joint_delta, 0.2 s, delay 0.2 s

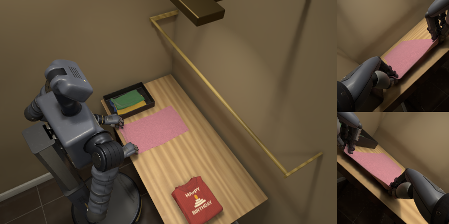R joints -28 13 -49 104 -79 -46 82, 285 -18 825, 44 4 -90, 89 9 44, 0, tips 15 42 125, 22 52 126, 3 49 126, -13 47 122, -28 49 110. L joints -37 29 -16 111 -5 -4 19, 319 173 826, 40 -18 -90, -82 37 -44, 0, tips 14 -39 125, 23 -49 125, 4 -47 125, -13 -47 121, -28 -48 109. Torso joints 837. Base. Camera -48 -697 2248, 39 44 -81, 78 -62 4

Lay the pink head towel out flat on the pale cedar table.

R499500499497496500506500t502521492i498486495m501493496r500501500 L498498501497499504499501t503480492i497511495m500505497l500499500 B500500500
